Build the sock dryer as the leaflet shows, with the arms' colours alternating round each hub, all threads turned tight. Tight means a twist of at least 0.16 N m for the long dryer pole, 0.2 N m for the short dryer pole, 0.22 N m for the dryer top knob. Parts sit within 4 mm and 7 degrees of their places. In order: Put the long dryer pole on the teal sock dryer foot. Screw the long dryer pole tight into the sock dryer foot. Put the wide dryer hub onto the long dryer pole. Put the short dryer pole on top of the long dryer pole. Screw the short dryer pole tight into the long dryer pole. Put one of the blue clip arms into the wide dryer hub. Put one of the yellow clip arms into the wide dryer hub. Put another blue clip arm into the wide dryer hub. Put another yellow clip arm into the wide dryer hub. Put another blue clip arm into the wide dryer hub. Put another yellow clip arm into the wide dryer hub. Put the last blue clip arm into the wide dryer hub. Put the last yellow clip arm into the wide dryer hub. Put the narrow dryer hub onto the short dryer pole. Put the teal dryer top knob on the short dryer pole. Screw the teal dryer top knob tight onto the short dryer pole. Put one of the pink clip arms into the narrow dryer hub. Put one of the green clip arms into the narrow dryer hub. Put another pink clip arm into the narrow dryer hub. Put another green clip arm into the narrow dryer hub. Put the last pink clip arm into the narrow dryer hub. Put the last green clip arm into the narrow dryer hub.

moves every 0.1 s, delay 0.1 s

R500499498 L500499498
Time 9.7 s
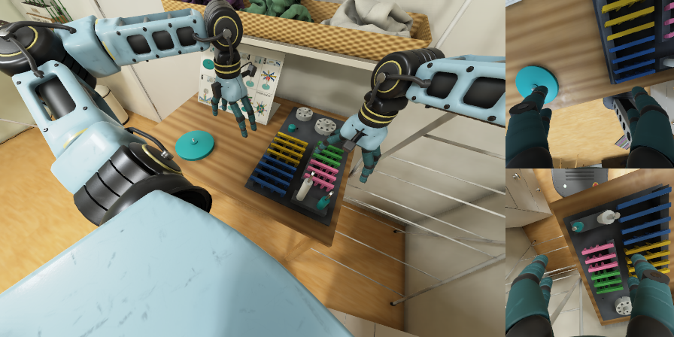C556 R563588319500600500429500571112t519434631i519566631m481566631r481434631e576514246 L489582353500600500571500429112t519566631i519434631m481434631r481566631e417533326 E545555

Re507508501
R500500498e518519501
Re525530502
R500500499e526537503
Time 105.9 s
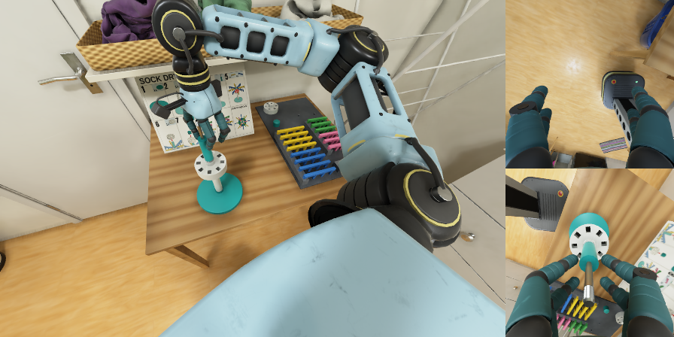C555 R475573330499600500423499564031t519477631i519524631m481523631r481477631e550535339 L381583235500600500579500561112t519566631i519434631m481434631r481566631e399534161 E462554

R497499501500467500500
hold
hold
hold
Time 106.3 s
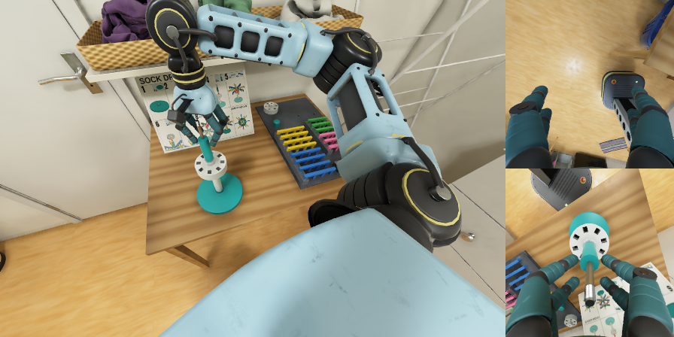C555 R473573331499600500402499519031t519477631i519524631m481523631r481477631e548536340 L381583235500600500579500561112t519566631i519434631m481434631r481566631e399534161 E462554

hold
R501500500500501500500t500506500i500495500m500496501r500505500
R502500500500502500500
R502500499500505500500t500506500i500495500m500496500r500505500
R503500499500507500500t500501500i500495500m500494500r500505500
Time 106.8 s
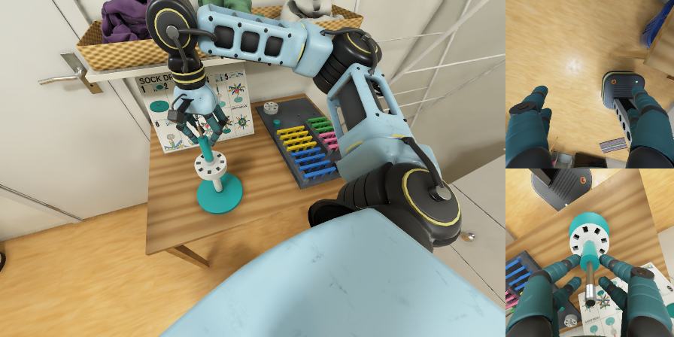C555 R474573331499600500402499520023t519481631i519520631m481520631r481480631e548536340 L381583235500600500579500561112t519566631i519434631m481434631r481566631e399534161 E462554

R503500499500512500500t500506498i500493498m500492498r500507498
R504500499500517500500t500517493i500476490m500477490r500523490
R505500498500525500500t500526487i500464480m500467480r500533480
R506499497500534500500t500524488i500466480m500474483r500526483
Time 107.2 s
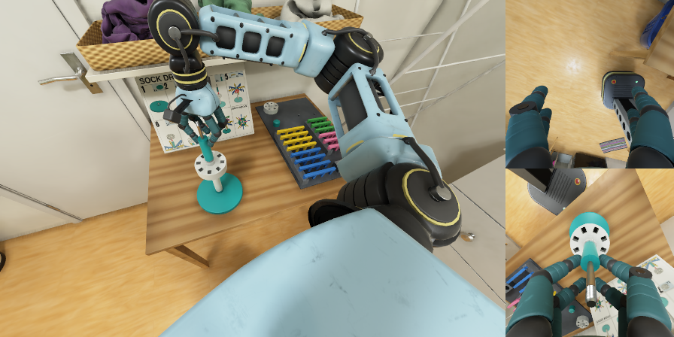C555 R475573331499600500408499540018t519484631i519518631m481505627r481495627e549536340 L381583235500600500579500561112t519566631i519434631m481434631r481566631e399534161 E462554

R507499495500548500500t500522490i500467483m500481489r500519489
R507499493500560500500t500521491i500470485m500483491r500516491e506493498
R507499491500568500500t500520492i500471486m500485492r500515492e506492498
R505499489500570500500t500519492i500472486m500486492r500514492e503489497
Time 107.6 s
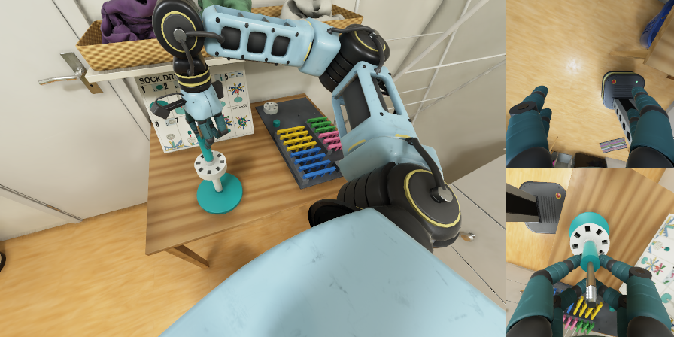C555 R476573329499600500444499583018t519484631i519518631m481505627r481495627e551535339 L381582235500600500579500561112t519566631i519434631m481434631r481566631e398534161 E462554

R503499489500571500500i500473488m500487493r500513493
R500499489500571500500t500518493i500474488m500488493r500512493
R498499489500571500500t500517493i500475489m500489494r500512494
R496499490500571500500i500476489r500511494
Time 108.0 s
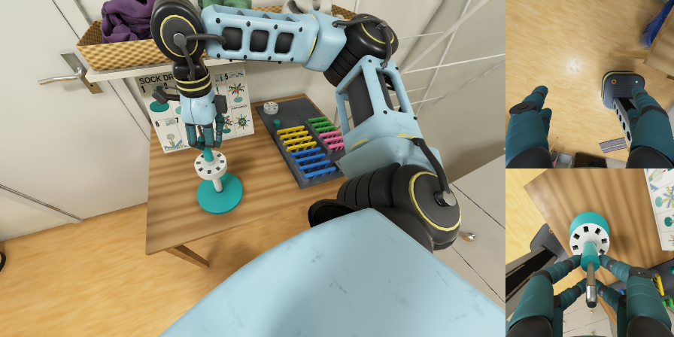C555 R477573325500600501527499596018t518483631i519518631m481505627r481495627e551531339 L381583235500600500579500561112t519566631i519434631m481434631r481566631e398534161 E462554

R494499492501571500500t500516494m500490495r500510495e492488497
R493499494501571500500i500477490e491487496
R492499496500570500500e491487496
R491499498500570501500
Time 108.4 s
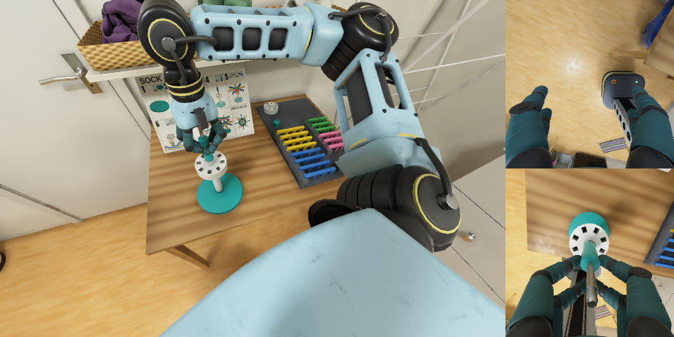C555 R474573322501600501595499532019t518483631i519518631m481506627r481494627e548527337 L381583235500600500579500561112t519566631i519434631m481434631r481566631e399534161 E462554

R491499500500571501500
R491499502500571500500t500515494m500491495r500509495
R492499505500571500500e492489495
R493499507501571500500i499478490
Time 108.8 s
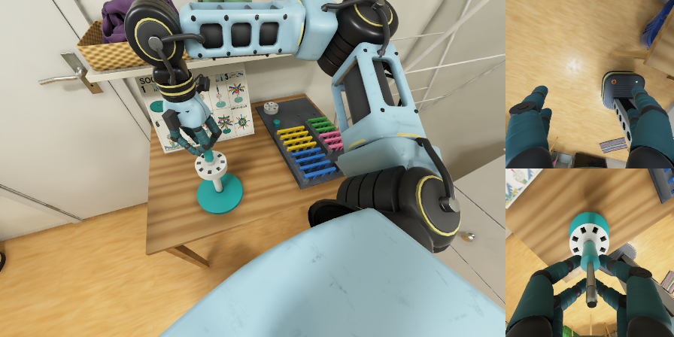C555 R471573322501600500590499457019t518483631i519518631m481506627r481494627e546524336 L381583235500600500579500561112t519566631i519434631m481434631r481566631e399534161 E462554

R495499508501571500500
R497499509500570500500
R499499510500570500500
R501499511500571500500e502489495
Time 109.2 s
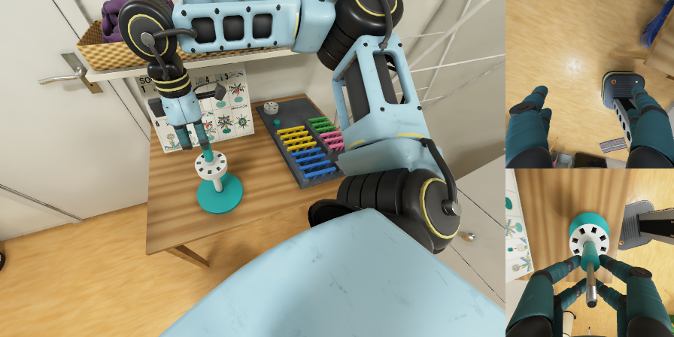C555 R468573326501600499515499401019t518483631i519518631m481506627r481494627e544520335 L381583235500600500579500561112t519566631i519434631m481434631r481566631e399534161 E462554

R504499510501571500500
R506499510500571500500
R508499509500570500500
R509499507500566500500t501515494i499477490
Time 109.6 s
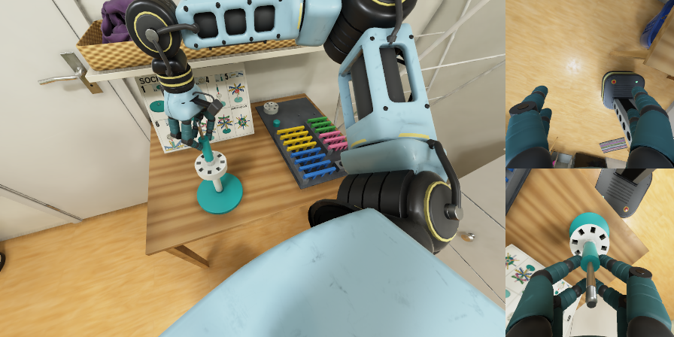C555 R469573329500600499442499418019t518483631i519518631m481506627r481494627e545517333 L381583235500600500579500561112t519566631i519434631m481434631r481566631e399534161 E462554

R507499504500546500500i499477490
R504499502500524500500i499477490
R502499500i499477490
Ri499477490
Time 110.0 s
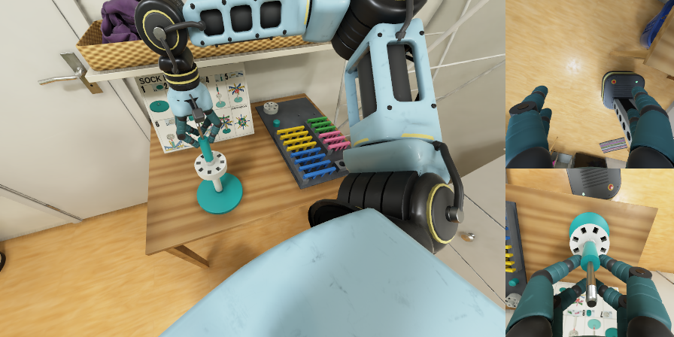C555 R471573331499600499409499458019t519483631i519518631m481506627r481494627e548516332 L381583235500600500579500561112t519566631i519434631m481434631r481566631e399534161 E462554

Ri499477490
R501499499500499500500t500512496i499483493m500493497r500507497
R501499499500497500500t500504499i500494498m500498499r500502499
R500499499500492500500t500499500i500501500m500501500r500499500
R499499498500483500500t500497500i500503500m500503500r500497500
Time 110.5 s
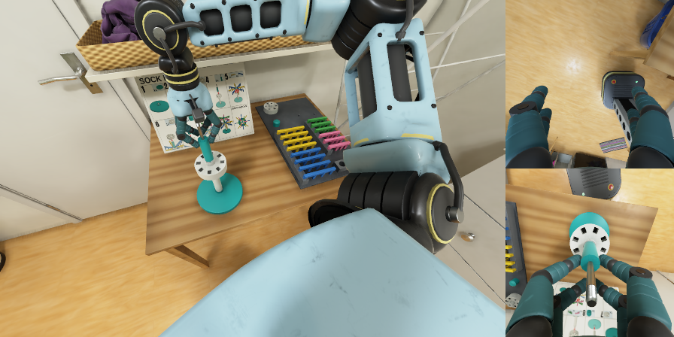C555 R471573331500600499410499456020t519483631i519519631m481506627r481494627e548516332 L381583235500600500579500561112t519566631i519434631m481434631r481566631e399534161 E462554

R497499497500473500500t500495500i500505500m500505500r500495500
R496500495500458500500t500494500i500506500m500511502r500489502e494503502
R496500493500444500500t500496500i500503500m500512503r500488503e493504502
R496500490500436500500t500499500i500500499m500511503r500489503
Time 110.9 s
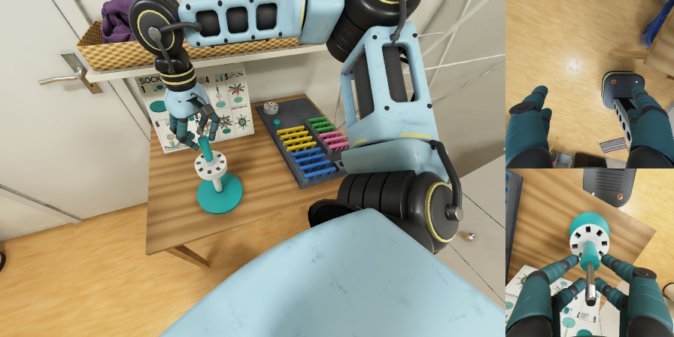C555 R469573330500600499433499426032t519477631i519524631m481514628r481486628e546517333 L381583235500600500579500561112t519566631i519434631m481434631r481566631e399534161 E462554

R497500489500433500500i500499500
R499499489500433501500i500499500m500504501r500496501
R502499489500433500500
R505499490500433500500
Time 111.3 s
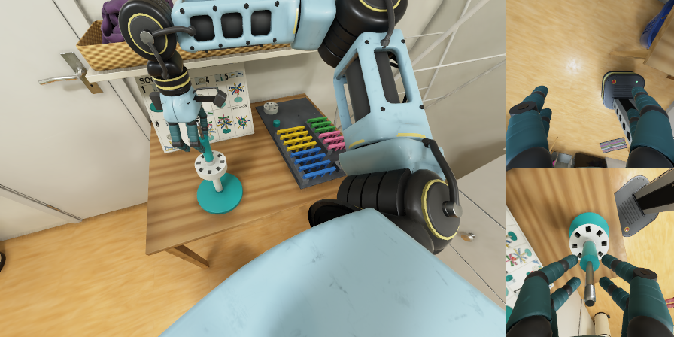C555 R468573326501600499509499400031t519476631i519524631m481522631r481478631e544519334 L381583235500600500579500561112t519566631i519434631m481434631r481566631e399534161 E462554

R507500490500433500500m500501500r500499500e501507503
R508500492499433500500
R509500493500433500500
R511499495500433500500
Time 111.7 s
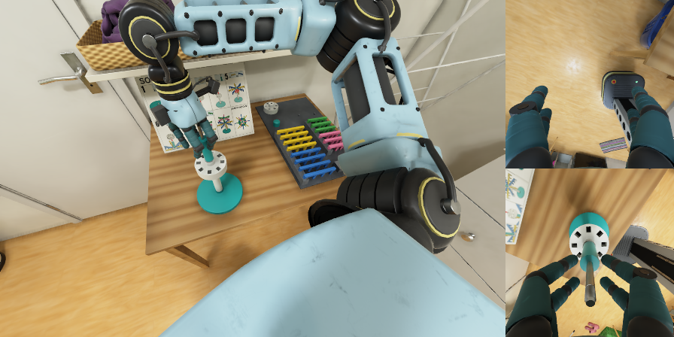C555 R470573323501600500585499448031t519477631i519524631m481523631r481477631e545523336 L381583235500600500579500561112t519566631i519434631m481434631r481566631e399534161 E462554

R512500497500433500500
R512500499500433500500e508510504
R512500501500433500500e509508503
R511499503500433500500e509508503
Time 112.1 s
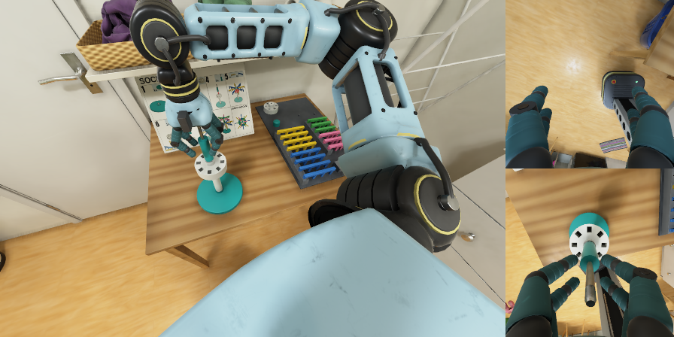C555 R473573322501600501598499517031t519477631i519524631m481523631r481477631e547526337 L381583235500600500579500561112t519566631i519434631m481434631r481566631e399534161 E462554

R511500505500433500500e510510503
R509500507500433500500e508511503
R507500509500433500500e506509502
R505499510500433500500
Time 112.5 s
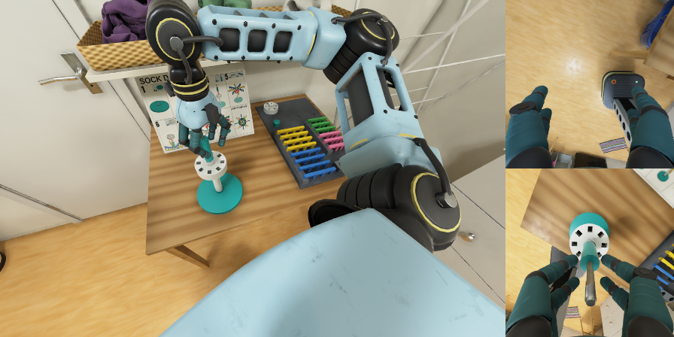C555 R476573324500600501554499584031t519477631i519524631m481523631r481477631e551530338 L381583235500600500579500561112t519566631i519434631m481434631r481566631e399534161 E462554

R503499510500433500500
R501500510500433500500
R499500510500433500500
R496500509500433500500e496506502
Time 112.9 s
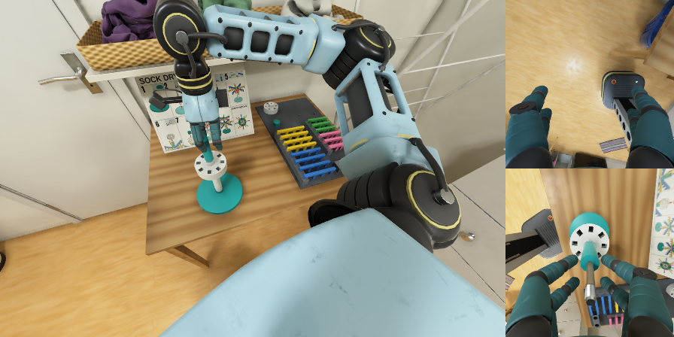C555 R477573328499600500464499593031t519477631i519524631m481523631r481477631e552534339 L381583235500600500579500561112t519566631i519434631m481434631r481566631e399534161 E462554

R495500508501433500500e493504501
R493500506501433500500e491503501
R493500505501436500500e490504501
R495499503500455500500
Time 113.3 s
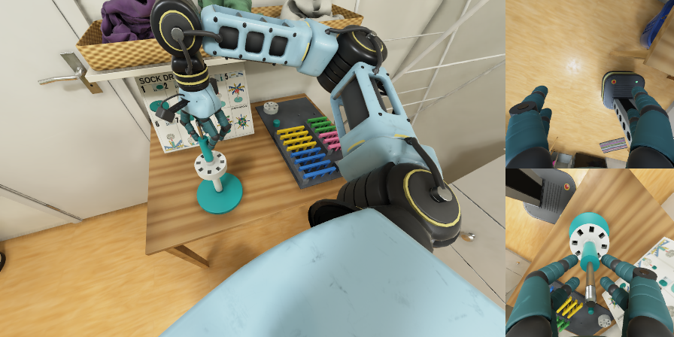C555 R474573331499600500407499538031t519477631i519524631m481523631r481477631e549535340 L381583235500600500579500561112t519566631i519434631m481434631r481566631e399534161 E462554

hold
hold
hold
hold
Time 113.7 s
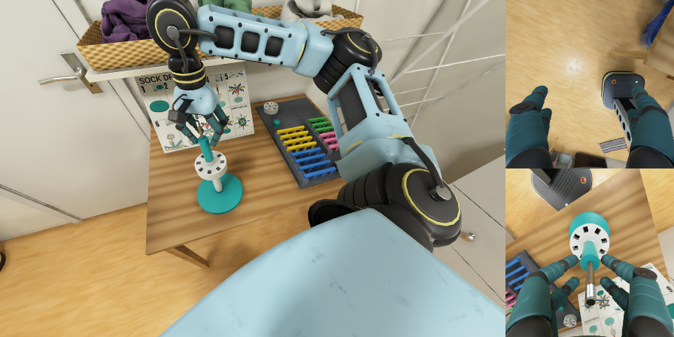C555 R474573331499600500402499519031t519477631i519524631m481523631r481477631e548536340 L381583235500600500579500561112t519566631i519434631m481434631r481566631e399534161 E462554

R501500499500501500500t500505500i500495500m500496500r500504500
R501500499500502500500
R501500499500504500500t500505500i500495500m500496500r500504500
R502500499500507500500t500505500i500495500m500496500r500504500
R503500499500512500500t500501500i500501500m500496500r500504500
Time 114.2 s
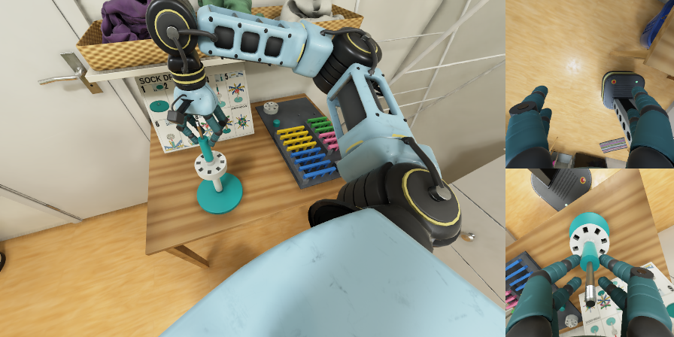C555 R474573331499600500402499521023t519481631i519520631m481520631r481480631e548536340 L381583235500600500579500561112t519566631i519434631m481434631r481566631e399534161 E462554

R504500499500517500500m500496500r500504500
R505500498500526500500t500507498i500490497m500493498r500507498
R506500497500535500500t500518493i500473489m500478490r500522490
R507499495500548501500t500526487i500462479m500468480r500532480
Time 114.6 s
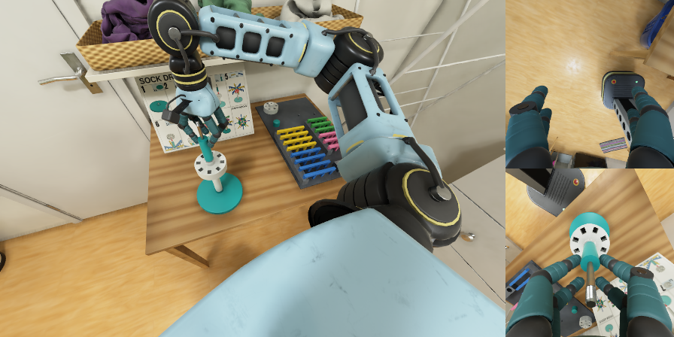C555 R474573331499600500408499540022t519482631i519520631m481515631r481485630e549536340 L381583235500600500579500561112t519566631i519434631m481434631r481566631e399534161 E462554

R508499493500559500500t500524488i500466481m500476485r500524485e507493498
R507499491500567500500t500521490i500470484m500484490r500516490
R505499489500570500500t500518492i500472487m500487493r500513493
R503499489500571500500i500474488m500488494r500511494
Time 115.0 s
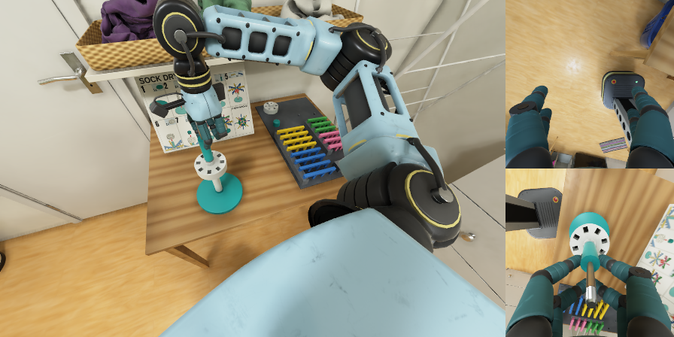C555 R477573329499600501453499588018t518484631i519518631m481505626r481495626e551534339 L381582235500600500579500561112t519566631i519434631m481434631r481566631e398534161 E462554

R501499489500571500500t500517493i500475488m500489494r500510494e498490498
R498499489500571500500t500516494i500476489m500490495r500510495e496490498
R496499490500571500500m500491495r500509495e494488497
R494499491500571500500t500515494i500477490
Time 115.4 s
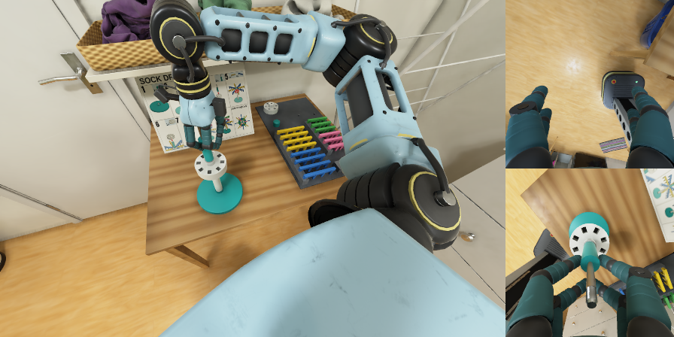C555 R477574324500600501547499588018t518483631i519518631m481506627r481494627e550530338 L381583235500600500579500561112t519566631i519434631m481434631r481566631e399534161 E462554

R493499493500570500500i500478490m500492496r500508496
R492499495500570501500
R491499497500570501500e491489496
R490499499500571500500t501514494i500478491e491488496
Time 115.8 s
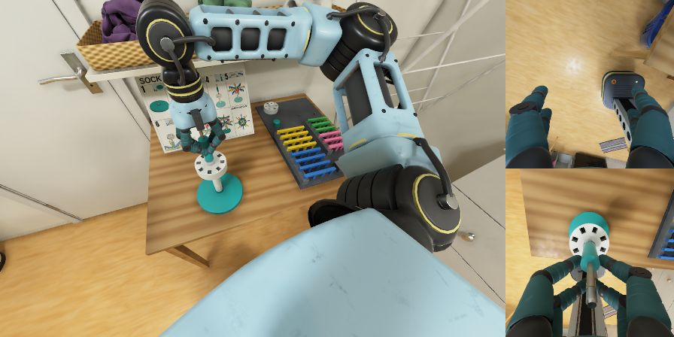C555 R473573322501600500598499521018t518483631i519518631m481506627r481494627e547526337 L381583235500600500579500561112t519566631i519434631m481434631r481566631e399534161 E462554

R491499502500571500500r500507496e490488495
R491499504500571500500e492490496
R493499506501570500500i500478490r500508496e494490496
R495499508501570500500t500515494i500477490r500509496e496490496
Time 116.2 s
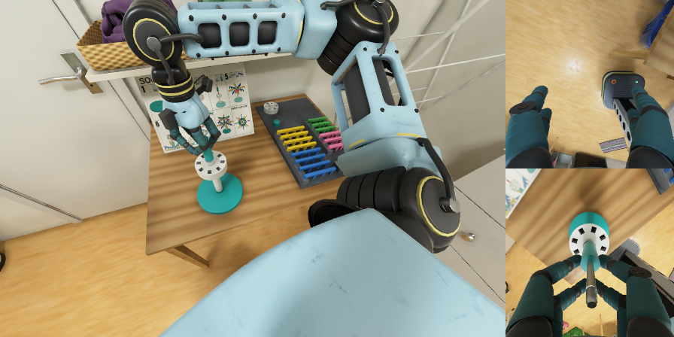C555 R470573323501600499585499448019t519483631i519518631m481506627r481494627e545523336 L381583235500600500579500561112t519566631i519434631m481434631r481566631e399534161 E462554

R497499509501570500500t500516494i500476489m500491495r500510495e498491496
R499499510500571500500e500492496
R501499510500571500500e502492496
R503499510500571500500r500509495e504491496
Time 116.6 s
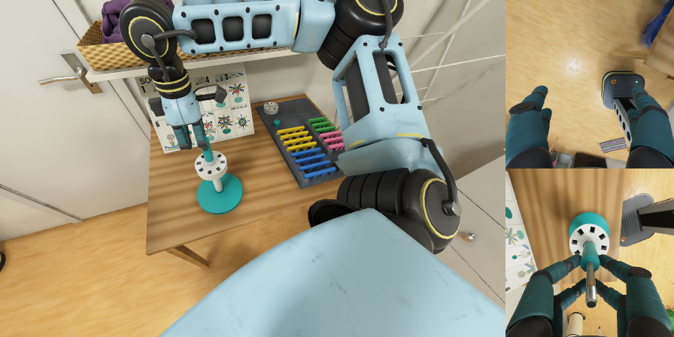C555 R468574326501600499515499401018t519483631i519518631m481506627r481494627e544520335 L381583235500600500579500561112t519566631i519434631m481434631r481566631e399534161 E462554

R505499510500570500500t500515494i500477490e506490495
R508499508500570500500
R509499507501566500500
R507499504501547500500
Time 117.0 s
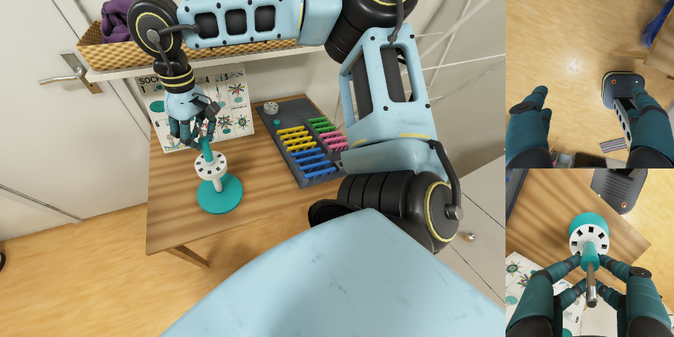C555 R469574330499600499427499432019t519483631i519518631m481506627r481494627e547516332 L381583235500600500579500561112t519566631i519434631m481434631r481566631e399534161 E462554

hold
R502499500500507500500
hold
hold
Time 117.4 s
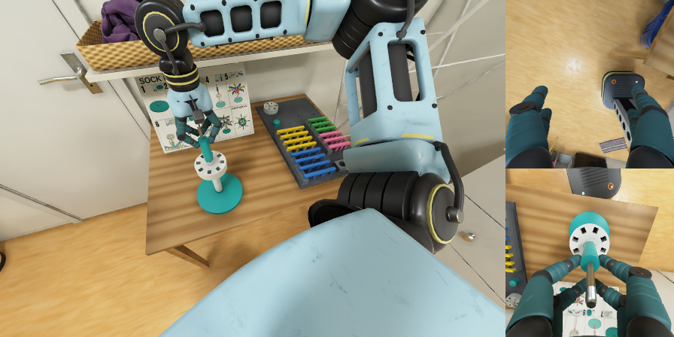C555 R470574331499600499410499457019t519483631i519518631m481506627r481494627e548515332 L381583235500600500579500561112t519566631i519434631m481434631r481566631e399534161 E462554

R501499499500497500500t500508497i500488496m500495498r500505498
R500499499500493500500t499500500i500501500m500499500r500499500
R499499498500483500500t500498500i500502500m500502500r500498500
R497499497500472500500t500496500i500504500m500504500r500496500
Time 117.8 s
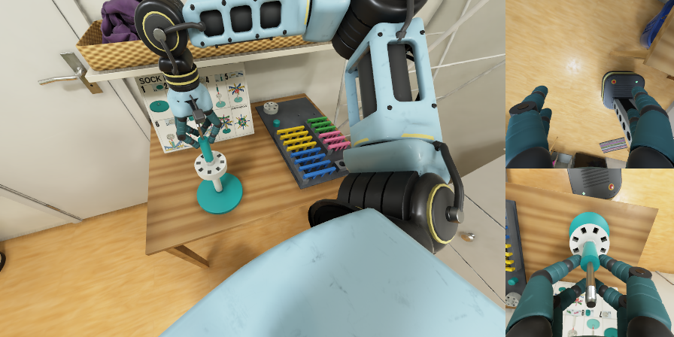C555 R470574331499600499411499454020t519482631i519519631m481506627r481493627e547515332 L381583235500600500579500561112t519566631i519434631m481434631r481566631e399534161 E462554

R496500495500457500500t500494500i500505500m500510502r500491502
R495500492500445500500i500505500m500512503r500489503
R496500490500437500500t500498500i500501500m500511503r500489503
R498500490500434500500m500508502r500492502e494507503
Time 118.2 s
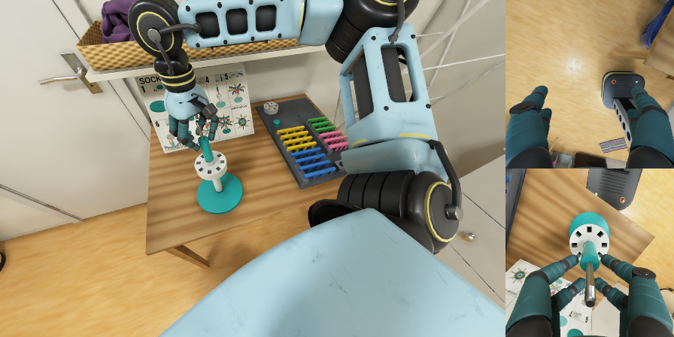C555 R469573329500600499441499419031t518476631i519524631m481514629r481486629e546518333 L381583235500600500579500561112t519566631i519434631m481434631r481566631e399534161 E462554

R500500489500433500500i500499500m500505501r500495501e496507503
R502499489500433500500m500504501r500497501e498507503
R504499489500433500500e499508504
R507499491500433500500e501509504
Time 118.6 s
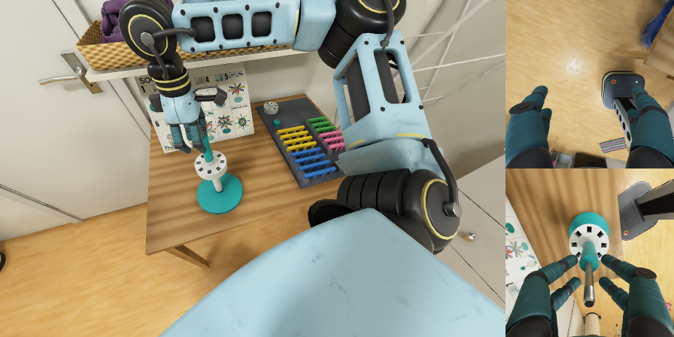C555 R468573325501600499519499402031t518476631i519524631m481522631r481478631e544520335 L381582235500600500579500561112t519566631i519434631m481434631r481566631e399534161 E462554

R509500492499433500500r500499500e503509504
R510500493500433500500
R511500495500433500500
R511500497500433500500
